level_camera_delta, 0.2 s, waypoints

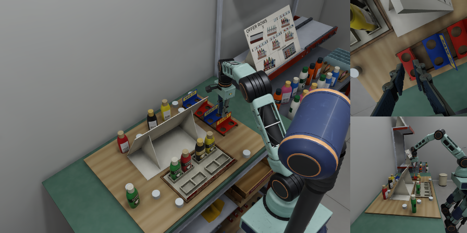R 179 1088 1128, -2 100 -2, -48 1 88, 22. Base. Camera 1239, -4 70 71, 100 6 0

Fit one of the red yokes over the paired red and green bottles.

R512516524502482499500 B500500500
